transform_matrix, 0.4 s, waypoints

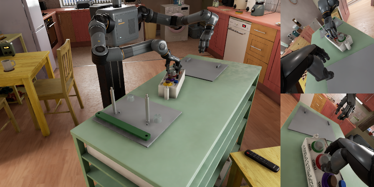R 517 -4 967, 1 1 -100, 48 87 1, 37, tips 17 19 124, 26 72 125, 6 73 125, -13 42 58. L 595 265 1050, 0 0 -100, -17 98 0, 43, tips 16 -17 124, 26 -76 125, 6 -76 124, -13 -40 66. Base. Camera 1159 -1085 1512, -57 66 -49, 77 63 -5
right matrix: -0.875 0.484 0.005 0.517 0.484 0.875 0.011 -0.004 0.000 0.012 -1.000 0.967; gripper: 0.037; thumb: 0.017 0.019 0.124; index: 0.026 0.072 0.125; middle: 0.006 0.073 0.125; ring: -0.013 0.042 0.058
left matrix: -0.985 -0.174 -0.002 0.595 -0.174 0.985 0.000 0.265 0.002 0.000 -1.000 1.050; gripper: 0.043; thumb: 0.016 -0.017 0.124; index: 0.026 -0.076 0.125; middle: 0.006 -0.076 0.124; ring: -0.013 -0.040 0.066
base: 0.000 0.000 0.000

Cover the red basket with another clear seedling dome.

right matrix: -0.875 0.484 0.003 0.515 0.484 0.875 0.010 -0.005 0.003 0.010 -1.000 0.964; gripper: 0.023; thumb: 0.017 0.026 0.123; index: 0.026 0.069 0.124; middle: 0.006 0.069 0.124
left matrix: -0.985 -0.175 -0.003 0.595 -0.175 0.985 -0.002 0.265 0.003 -0.001 -1.000 1.050; index: 0.027 -0.076 0.125
